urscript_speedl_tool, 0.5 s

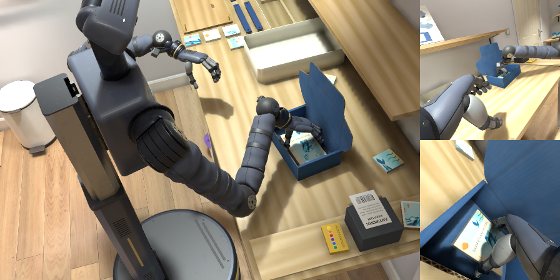R 156 1230 1023, 9 97 -23, 93 0 36, 96, tips 15 -13 123, 21 109 123, 4 108 125, -13 103 121, -28 102 104. L -160 1103 1243, 30 82 -49, -89 42 17, 70, tips 15 -4 124, 21 -89 125, 4 -89 125, -13 -90 122, -27 -91 109. Base. Camera 2030, -10 75 66, 99 13 0

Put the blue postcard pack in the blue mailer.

speedl(in_tool([-0.016, -0.009, -0.055, 0.00, 0.00, 0.02]), a=5) # right
rq_move(0) # right
set_thumb([0.000, -0.001, -0.003]) # right
set_index([-0.002, -0.010, 0.008]) # right
set_middle([0.000, -0.002, 0.001]) # right
set_ring([0.000, 0.008, -0.001]) # right
set_little([0.000, 0.006, -0.003]) # right
speedl(in_tool([0.000, 0.000, 0.000, 0.00, 0.00, 0.00]), a=5) # left
rq_move(69) # left
set_thumb([0.000, 0.000, 0.000]) # left
set_index([0.000, 0.000, 0.000]) # left
set_middle([0.000, 0.000, 0.000]) # left
set_ring([0.000, 0.000, 0.000]) # left
set_little([0.000, 0.000, 0.000]) # left
set_base([0.000, 0.000, 0.000])
